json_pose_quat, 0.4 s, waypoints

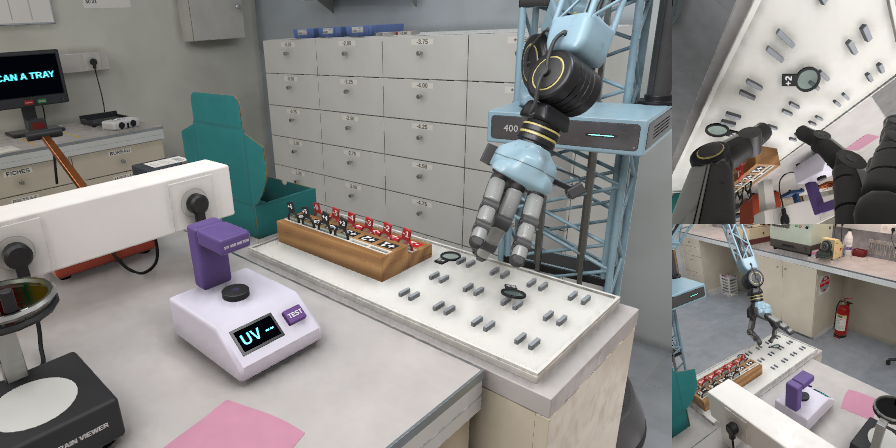R 673 118 81, 42 -23 -88, 83 50 26, 32, tips 0 -29 176, 30 125 157, 0 26 178, -30 125 157. Camera 1427 468 430, -70 -62 -35, -65 76 -5
{"arm": {"position": [0.673, 0.118, 0.081], "rotation": [0.247, 0.500, 0.830, 0.009], "gripper": 0.032, "thumb": [0.000, -0.029, 0.176], "index": [0.030, 0.125, 0.157], "middle": [0.000, 0.026, 0.178], "ring": [-0.030, 0.125, 0.157]}}

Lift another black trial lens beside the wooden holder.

{"arm": {"position": [0.677, 0.148, 0.074], "rotation": [0.189, 0.304, 0.933, -0.030], "middle": [0.000, 0.027, 0.178], "ring": [-0.030, 0.124, 0.157]}}
